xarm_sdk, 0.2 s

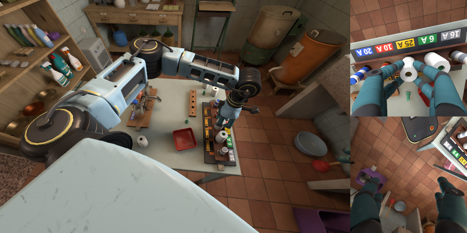R 388 -322 254, 0 0 -100, 38 93 0, 112, tips 19 -66 131, 19 66 131, -19 66 131, -19 -66 131. L 453 20 87, 0 0 -100, -95 -32 0, 16, tips 19 16 130, 19 -16 131, -19 -17 130, -19 17 131. Base. Head 35 57. Camera 112 38 543, 44 31 -84, 57 -82 0
right.set_servo_cartesian([388.4, -322.2, 253.9, -179.9, -0.1, 157.9])
right.set_gripper_position(850)
right.move_thumb(18.6, -65.9, 131.2)
right.move_index(18.6, 65.7, 131.2)
right.move_middle(-18.6, 65.7, 131.2)
right.move_ring(-18.6, -65.7, 131.2)
left.set_servo_cartesian([452.6, 20.4, 87.0, -179.9, 0.1, -71.5])
left.set_gripper_position(119)
left.move_thumb(18.7, 15.7, 130.0)
left.move_index(18.6, -16.2, 130.7)
left.move_middle(-18.6, -16.5, 130.3)
left.move_ring(-18.6, 16.8, 130.8)
base.move(0.0, 0.0, 0.0)
head.move(35.0, 57.0)

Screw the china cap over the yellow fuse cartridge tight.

right.set_servo_cartesian([387.9, -322.1, 254.2, -179.9, -0.1, 157.9])
left.set_servo_cartesian([453.0, 20.1, 87.5, -179.9, 0.2, -106.0])
left.set_gripper_position(8)
left.move_thumb(18.1, 8.1, 127.3)
left.move_index(18.6, 0.7, 123.8)
left.move_middle(-18.6, -2.1, 124.5)
left.move_ring(-18.6, 1.0, 124.8)
base.move(-0.3, 0.1, 0.0)
